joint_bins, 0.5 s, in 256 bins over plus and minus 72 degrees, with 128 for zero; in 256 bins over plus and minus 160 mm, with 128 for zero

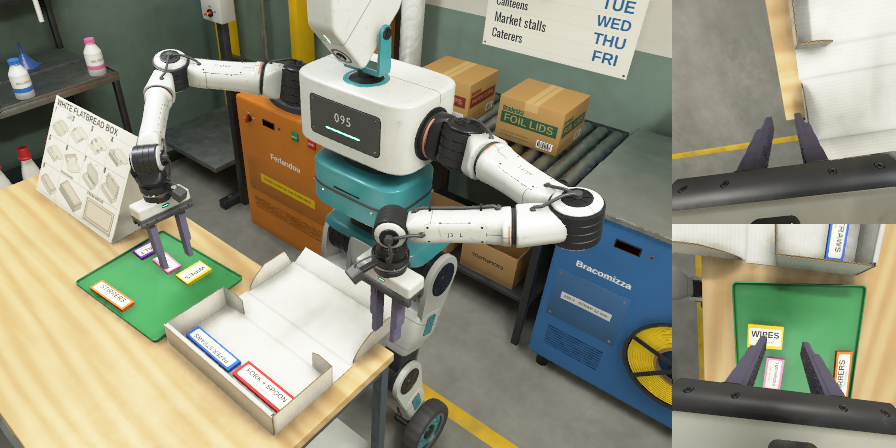R joints 103 51 -115 99 -80 69 -42, 473 -248 907, 1 11 -99, 100 -5 0, 56. L joints 101 71 -108 132 87 -81 -121, 332 281 922, 0 0 -100, -2 -100 0, 35. Torso joints 385. Base. Camera 988 764 1784, -59 -55 -59, -68 74 -2

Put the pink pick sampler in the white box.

133 142 121 132 120 133 120 112 128 128 128 128 128 128 128 70 128 128 128 128
